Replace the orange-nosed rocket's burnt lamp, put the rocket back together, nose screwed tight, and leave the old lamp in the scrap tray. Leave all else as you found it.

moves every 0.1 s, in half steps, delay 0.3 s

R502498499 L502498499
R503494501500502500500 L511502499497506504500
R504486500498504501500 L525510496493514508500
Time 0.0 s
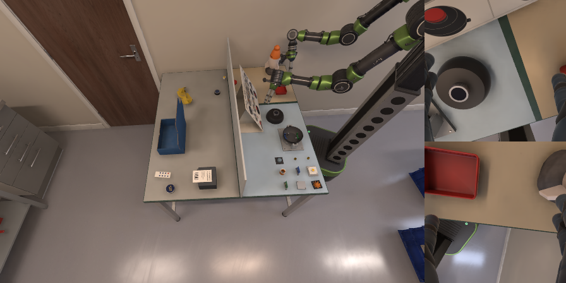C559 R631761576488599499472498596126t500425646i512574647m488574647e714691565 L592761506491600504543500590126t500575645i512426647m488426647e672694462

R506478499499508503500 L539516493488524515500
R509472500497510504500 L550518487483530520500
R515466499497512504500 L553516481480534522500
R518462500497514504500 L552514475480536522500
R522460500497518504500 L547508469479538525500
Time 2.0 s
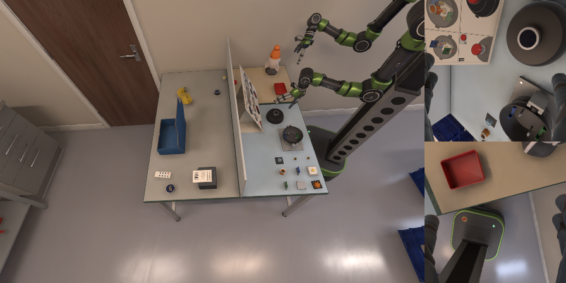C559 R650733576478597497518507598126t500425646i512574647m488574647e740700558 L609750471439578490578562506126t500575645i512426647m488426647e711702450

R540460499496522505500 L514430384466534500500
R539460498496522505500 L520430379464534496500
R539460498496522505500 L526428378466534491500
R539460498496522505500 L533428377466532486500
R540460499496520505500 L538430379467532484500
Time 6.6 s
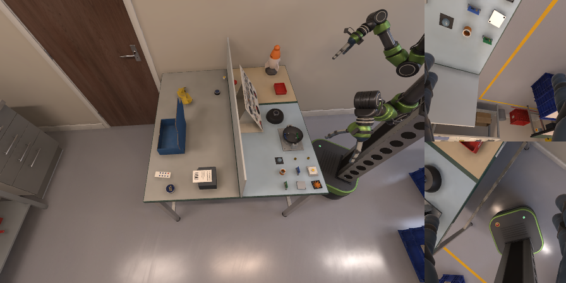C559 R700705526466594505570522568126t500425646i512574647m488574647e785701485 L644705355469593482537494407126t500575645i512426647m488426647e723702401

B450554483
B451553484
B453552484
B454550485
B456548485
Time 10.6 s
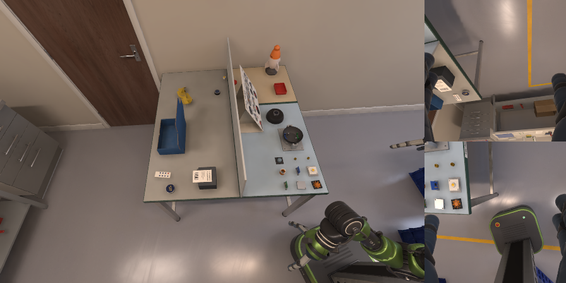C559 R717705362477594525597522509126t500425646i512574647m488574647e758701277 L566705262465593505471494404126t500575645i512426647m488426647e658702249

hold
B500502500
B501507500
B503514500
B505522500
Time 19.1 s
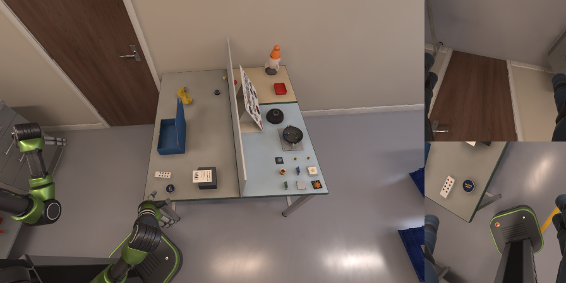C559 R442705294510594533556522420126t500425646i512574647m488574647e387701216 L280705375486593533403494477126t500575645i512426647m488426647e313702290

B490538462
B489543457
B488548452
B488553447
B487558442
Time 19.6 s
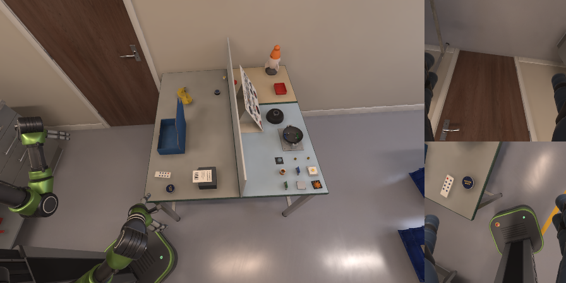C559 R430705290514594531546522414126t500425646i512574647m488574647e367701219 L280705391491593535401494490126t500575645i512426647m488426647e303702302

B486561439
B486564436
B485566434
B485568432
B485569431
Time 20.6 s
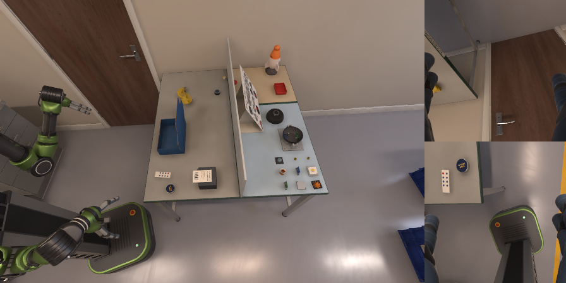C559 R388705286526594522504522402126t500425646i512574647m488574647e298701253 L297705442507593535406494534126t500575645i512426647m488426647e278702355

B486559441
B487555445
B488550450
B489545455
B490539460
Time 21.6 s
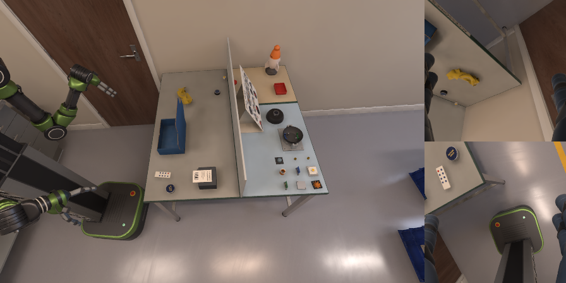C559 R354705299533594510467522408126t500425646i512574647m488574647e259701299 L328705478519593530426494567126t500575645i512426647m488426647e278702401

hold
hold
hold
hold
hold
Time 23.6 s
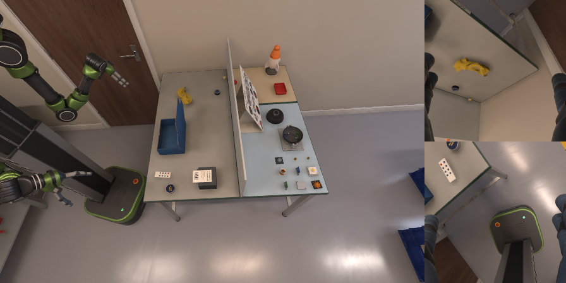C559 R340705321534594505451522416126t500425646i512574647m488574647e246701341 L346705501524593526439494579126t500575645i512426647m488426647e283702438

B484566459
B483568458
B483570458
B483570457
B483570457
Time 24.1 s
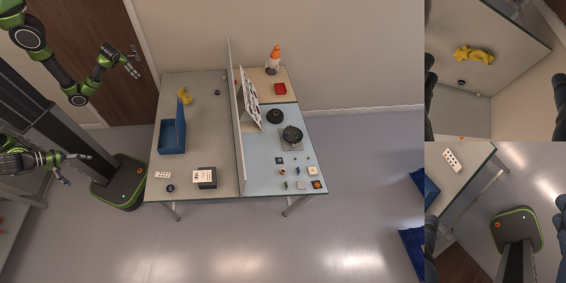C559 R331705344534594500439522424126t500425646i512574647m488574647e241701378 L363705522528593522451494587126t500575645i512426647m488426647e292702469

B483569457
B484568459
B484566460
B485564461
B485561462
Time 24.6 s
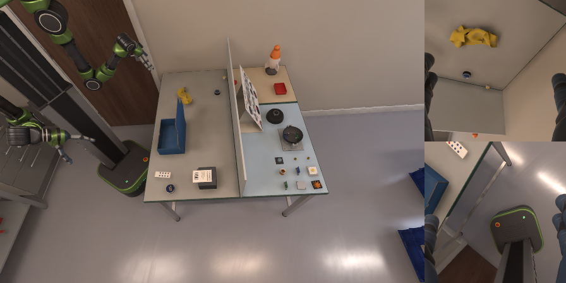C559 R325705371534594494428522434126t500425646i512574647m488574647e241701418 L386705542531593517466494594126t500575645i512426647m488426647e307702500

B486558464
B486554467
B487550470
B489545473
B490540475
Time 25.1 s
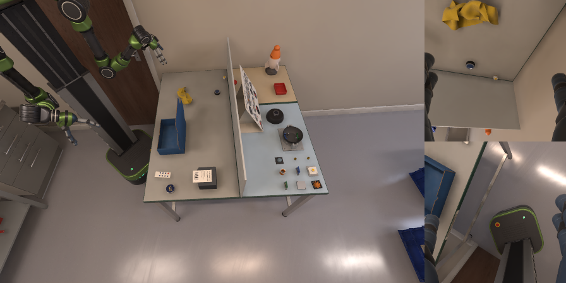C559 R324705397532594489419522446126t500425646i512574647m488574647e247701453 L410705556533593512480494598126t500575645i512426647m488426647e323702525

B491534478
B492529482
B494523486
B495517490
B497510494
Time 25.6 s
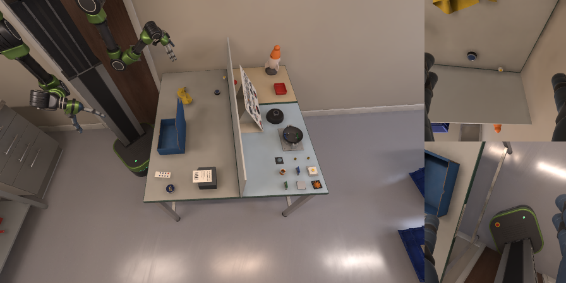C559 R325705412531594486414522453126t500425646i512574647m488574647e254701474 L425705563534593509489494599126t500575645i512426647m488426647e335702539

B499505497
hold
hold
hold
hold
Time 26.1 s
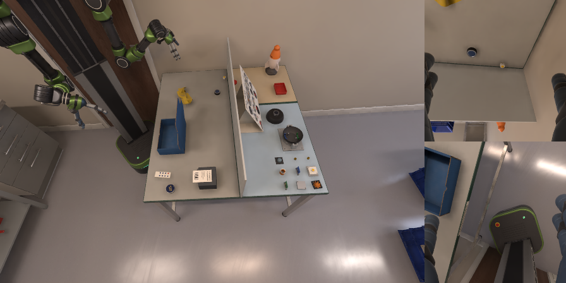C559 R326705416531594486413522455126t500425646i512574647m488574647e256701480 L428705564535593509491494599126t500575645i512426647m488426647e339702543

hold
L524504508500502500500t500497500i500503500m500503500
L549508513500504500500t500488500i500512500m500512500
L579516522497508499500t500488500i500512500m500512500
L600524531497510499500t500489500i500511500m500511500
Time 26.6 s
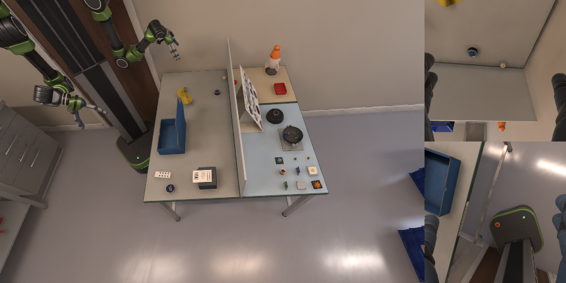C559 R326705416531594486413522455126t500425646i512574647m488574647e256701480 L428705564535593509491494599126t500575645i512426647m488426647e339702542

L613534543497510499500t500489500i500511500m500511500
L620540548497510499500t500489500i500511500m500511500
L623544553496512497500t500489500i500511500m500511500
L622546556498512496500t500489500i500511500m500511500
L620548557498512496500t500489500i500511500m500511500
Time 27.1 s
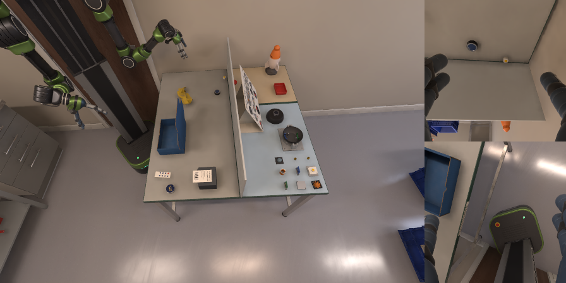C559 R326705415531594486413522455126t500425646i512574647m488574647e256701480 L446710569535594506497495600097t500558646i512444647m488444647e354701543

L620550557498512496500t500489500i500511500m500511500
L622552556496512497500t500498500i500501500m500501500
L620554557496512497500t500490498i500508499m500508499
L619556555496512497500t500499500i500501500m500501500
L616556554498512496500t500489498i500509499m500509499
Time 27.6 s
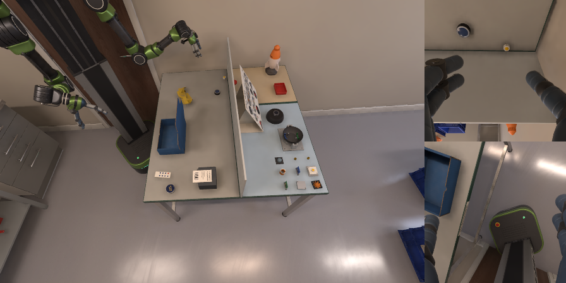C559 R326705416531594486413522455126t500425646i512574647m488574647e255701480 L470720580535593501505497600064t500541646i512460647m488460647e372697548

L612556550498512496500t500499500i500502500m500502500
L604556543498512496500t500492499i500506499m500506499
L589552532498510496500t500503501i500499500m500499500
L570546522
L545532513499504498500
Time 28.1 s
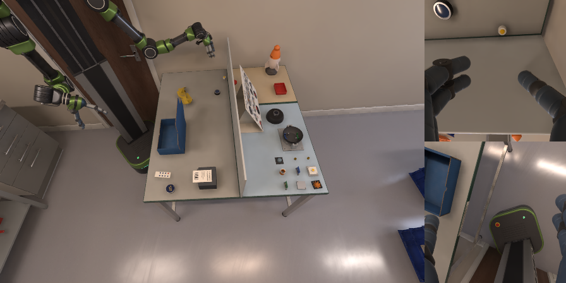C559 R326705416531594486413522455126t500425646i512574647m488574647e255701480 L494731590536593496513500599051t500534645i512465646m488465646e390689555

hold
hold
hold
hold
hold
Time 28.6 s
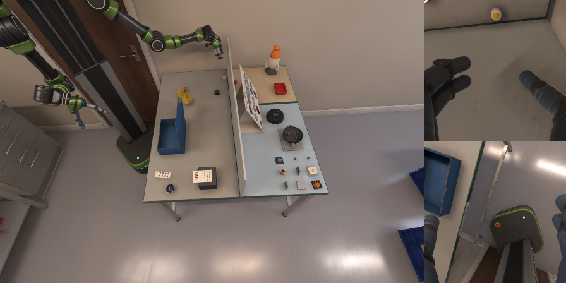C559 R326705416531594486413522455126t500425646i512574647m488574647e255701480 L506739594536593493517501599054t500536646i512465646m488465646e399682558

hold
hold
L497496499
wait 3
R497502499 L496500500
R497512499e500512500 L496508500e500512500
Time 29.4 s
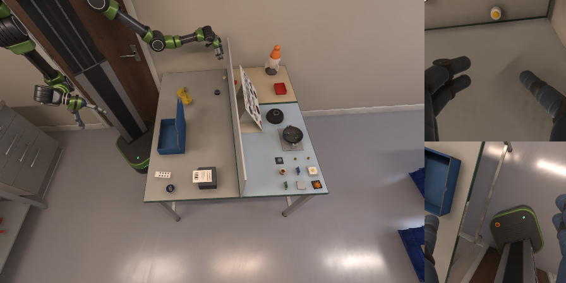C559 R326705416531594486413522455126t500425646i512574647m488574647e255701480 L506739594536593493517501599054t500536646i512465646m488465646e399682558

R496526502e500526500 L497522499e500528500
R496542502e500544500 L497538499e500544500
R496554502e498554501 L497554499e500554500
R497568499e497556504 L498566501e500558500
R497568499e497558504 L498566501e500558500
R496566500e497558504 L498564501e500558500
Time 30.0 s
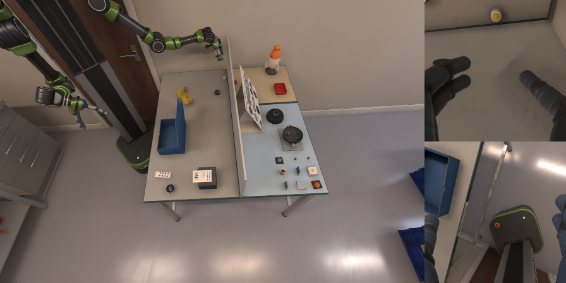C559 R326711416531594486413522455126t500425646i512574647m488574647e255706480 L506744594536593493517501599054t500536646i512465646m488465646e399688558

R496560500e498558501 L496558500e500558500
R496558500e500558500 L496558500e500558500
R497558499e500558500 L496556500e500558500
R497556499e499558498 L497554499e500558500
R498554501e501558497 L498552501e500558500
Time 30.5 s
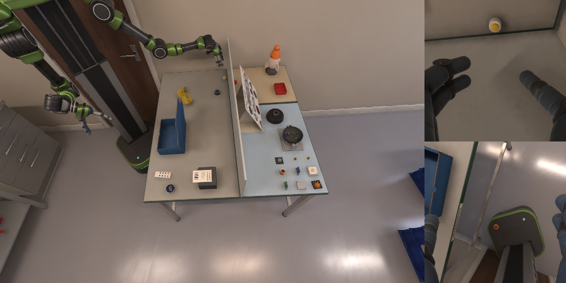C559 R326724416531594486413522455126t500425646i512574647m488574647e255718481 L506757594536593493517500599054t500536646i512465646m488465646e399699558

R498554501e501558497 L498552501e500558500
R496556502e500558500 L498554501e500558500
R496558500e500558500 L497556499e500558500
R496556500e501558497 L497554499e500558500
R497548499e503560494 L497546499e499558498
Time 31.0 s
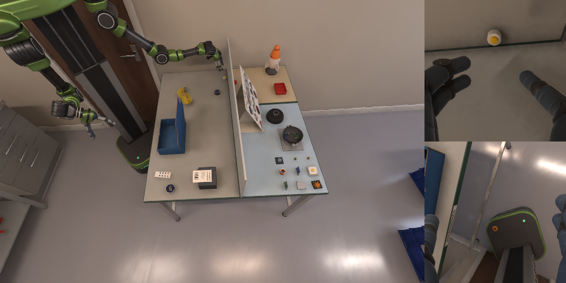C559 R326735416531594486413522455126t500425646i512574647m488574647e255729481 L506769594536593493517500599054t500536646i512465646m488465646e399711558

R497534499e504548491 L497532499e500548500
hold
hold
hold
hold
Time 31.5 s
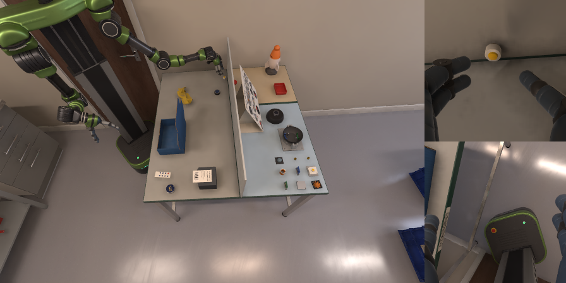C559 R326744416531594486413522455126t500425646i512574647m488574647e255740480 L506777594536593493517501599054t500536646i512465646m488465646e399721558

L504520498502502499500t500495500i500505500m500505500
L512542496
L517558493t500495500
L520562494t500495500i500505500m500505500
L518554495t500495500
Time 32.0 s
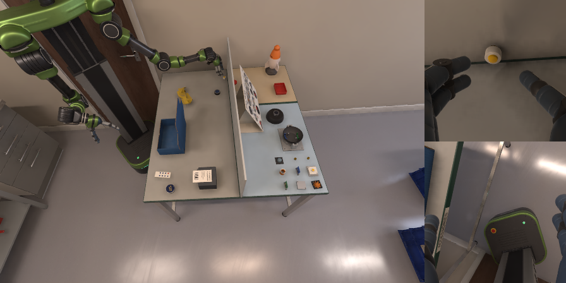C559 R326744416531594486413522455126t500425646i512574647m488574647e256740480 L506779594537593493518500598051t500534646i512467646m488467646e400721558

L514540497t500495500i500504500m500504500
L508524498t500495500i500504500m500504500
Lt500495500i500504500m500504500
Lt500495500i500504500m500504500
Lt500495500i500504500m500504500
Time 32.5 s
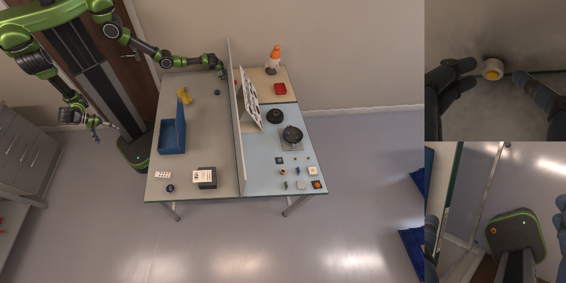C559 R326744416531594486413522455126t500425646i512574647m488574647e256740480 L510790593537593493518500598036t500526646i512473646m488473646e406716558

Lt500495500i500504500m500504500
Lt500495500i500504500m500504500
Lt500495500i500504500m500504500
Lt500495500i500504500m500504500
Lt500500499i500504500m500499500
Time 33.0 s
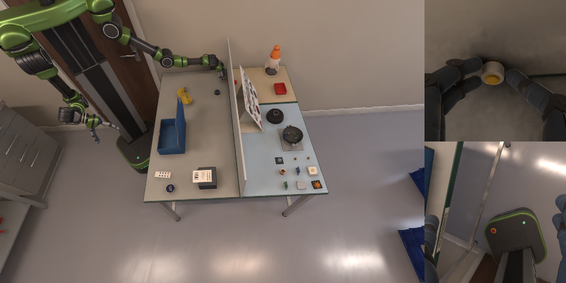C559 R326744416531594486413522455126t500425646i512574647m488574647e255740480 L511791593537593494518500598022t500519646i512479646m488479646e406715559

Lt500494498i500503499m500503499
Lt500489495i500507497m500508497
Lt500486495i500509497m500510497
L496494500t500490496i500507497m500508497
L490478498i500508498m500508498
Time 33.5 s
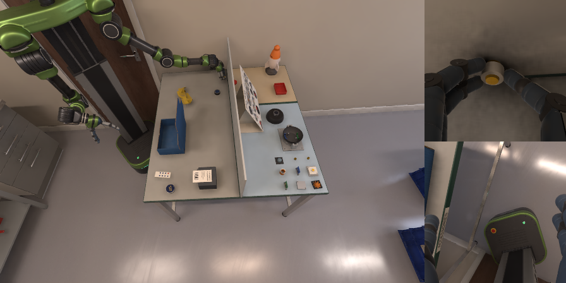C559 R326744416531594486413522455126t500425646i512574647m488574647e255740480 L511791593537593494518500598018t500516645i512481646m488481646e406715559

L480460497499498498500i500508497
L462442488t500490496i500509497m500509497
L439432478500496500500
L416424465500494500500t500489496i500510497m500510497
L400420455500494500500t500487495i500511496m500511496
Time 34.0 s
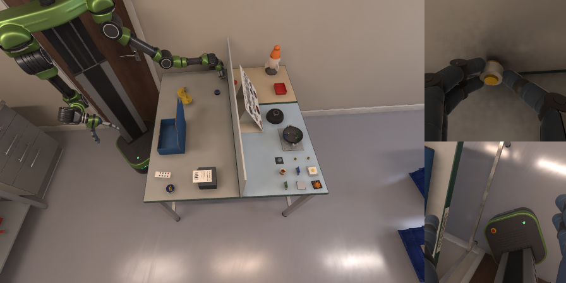C559 R326744416531594486413522455126t500425646i512574647m488574647e255740480 L509787592537593494517500599017t500515645i512481646m488481646e402719557

L387420448500492500500
L381422445500492500500
L378426444498492501500
L376428443498492501500
L376430443498492501500
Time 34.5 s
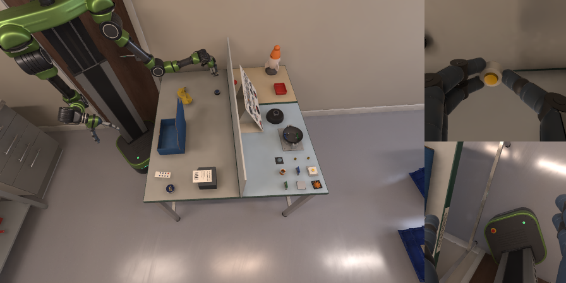C559 R326744416531594486413522455126t500425646i512574647m488574647e255740480 L490772584538592496513499599016t500515645i512481646m488481646e383732551

L373432442498492501500
L373432442501492502500
L371434443501492502500
L371436443499492503500
L370440446498492501500
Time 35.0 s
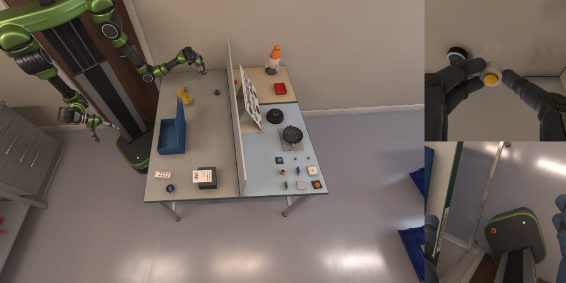C559 R326744416531594486413522455126t500425646i512574647m488574647e256740480 L466758573538592498507500600016t500515645i512481646m488481646e364739545

L373444451498492501500
L378452456
L392462466499494503500
L408474476
L439486487
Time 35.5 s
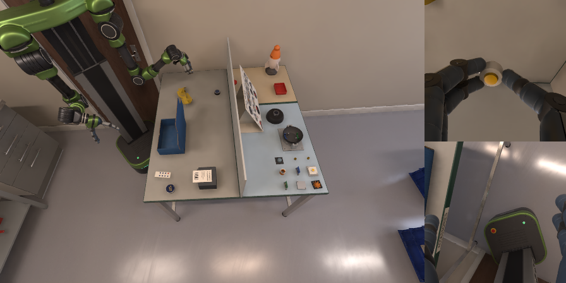C559 R326744416531594486413522455126t500425646i512574647m488574647e256740480 L439746561538592500502500600016t500515645i512481646m488481646e347741543

L465494493500498500500
hold
hold
hold
hold
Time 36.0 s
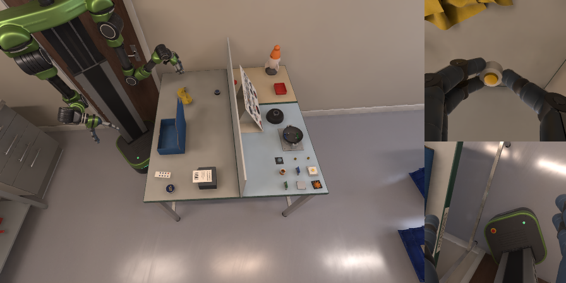C559 R325744416531594486413522455126t500425646i512574647m488574647e256740480 L430743559538592501500499600016t500515645i512481646m488481646e338741543

hold
hold
L499500503
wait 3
L498498501
R498492501e500494500 L498492501e502494499
R498482501e500482500 L498482501e502484499
R498468501e500468500 L498468501e502468499
R498454501e500456500 L498454501e503456501
R498440501e503448496 L498440501t500488496i500512496m500511496e507448501
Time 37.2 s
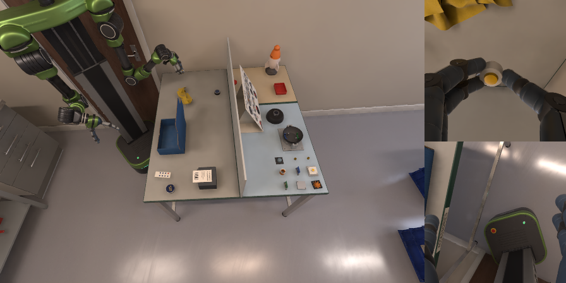C559 R325744416531594486413522455126t500425646i512574647m488574647e256739479 L430743559538592501500499600016t500515645i512481646m488481646e338740543

R498432501e503446494 L498432501e509444500
R498434501e502444495 L498434501e507444501
R498438501e501444497 L498440501e504444500
R498442501e500444500 L498442501e502444499
R498442501e500444500 L498442501e502444499
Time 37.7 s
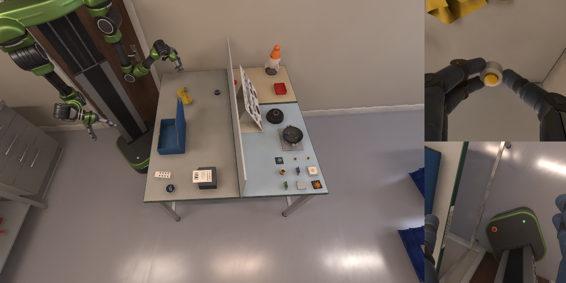C559 R325733416531594486413522455126t500425646i512574647m488574647e256730479 L430733559538592501500499600016t500515645i512482646m488482646e339730543

R498444501e500444500 L498444501e500444500
R498444501e500444500 L498444501e500444500
R498444501e500444500 L498444501e500444500
R498446501e499444503 L496446502e500444500
R498446501e499444503 L496446502e500444500
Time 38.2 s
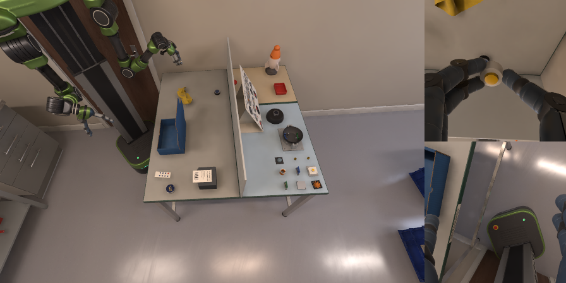C559 R326722416531594486413522455126t500425646i512574647m488574647e256719478 L430721559538592501500499600016t500515645i512482646m488482646e339719542

R498444501e500444500 L496444502e500444500
R498442501e500444500 L498442501e502444499
R498442501e500444500 L498442501e502444499
R498444501e498444501 L498444501e502444499
R496448502e497444504 L498448501e498444501
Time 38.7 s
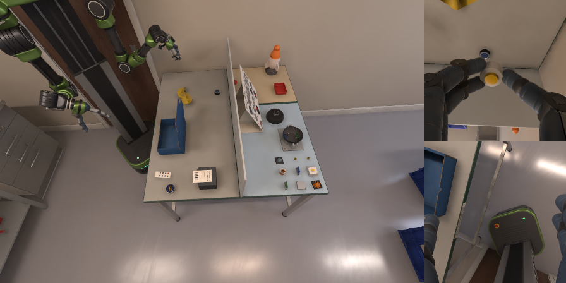C559 R326710416531594486413522455126t500425646i512574647m488574647e256708478 L430709559538593501500500600016t500515645i512482646m488482646e339708542

R496456502e495444507 L498456501e493444499
R496468502e496454509 L498468501e491456500
R498482501
hold
hold
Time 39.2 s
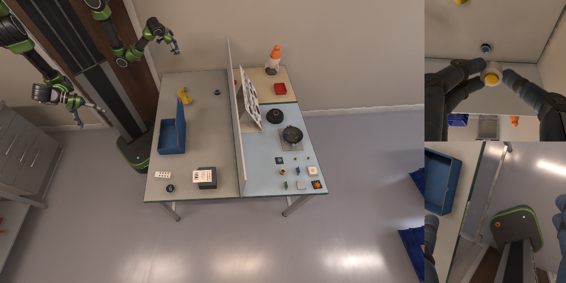C559 R325701416531594486413522455126t500425646i512574647m488574647e256697479 L430700559538592501500499600016t500515645i512482646m488482646e338698543

hold
hold
B501498501
B503493504
B506487508
L495496496500500500500 B509481512
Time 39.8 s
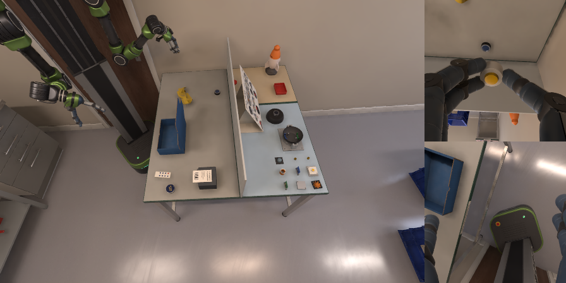C559 R326700416531594486413522455126t500425646i512574647m488574647e255695479 L430699559538592501500499600016t500515645i512482646m488482646e337696542

B512475515
B515469518
B518464521
B520460525
B522456528
